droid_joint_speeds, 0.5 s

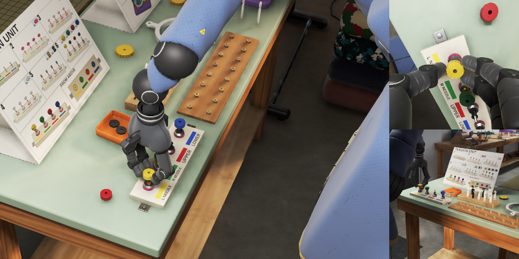R joints 142 -11 -124 112 -31 32 -135, 535 238 933, 0 0 -100, 98 -18 0, 21, tips 0 -23 177, 15 20 178, -15 21 178. Torso joints 544. Base. Camera -86 1071 2071, 37 -62 -69, -82 -56 6

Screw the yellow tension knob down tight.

[0.00, 0.00, 0.00, 0.00, 0.00, 0.00, 0.01, 0.98, 0.000, 0.009, -0.003, 0.000, -0.007, -0.002, 0.000, -0.006, -0.001, 0.000, 0.000, 0.000, 0.000]
